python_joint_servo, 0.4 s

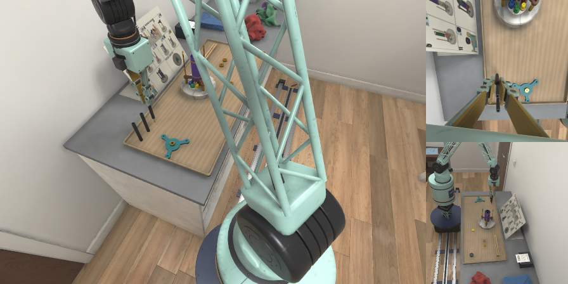R joints -1 30 118 0 31 70, 685 7 151, 1 0 -100, -94 -35 -1, 13. Torso joints 79. Base. Camera 38 166 718, 46 -35 -82, -61 -79 0
arm.servo_j([-0.010, 0.529, 2.059, 0.001, 0.547, 1.225])
arm.gripper.move(0.013)
torso.move(0.079)
base.move(0.000, 0.000, 0.000)

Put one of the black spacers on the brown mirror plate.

arm.servo_j([0.025, 0.460, 2.002, 0.002, 0.678, 1.189])
arm.gripper.move(0.008)
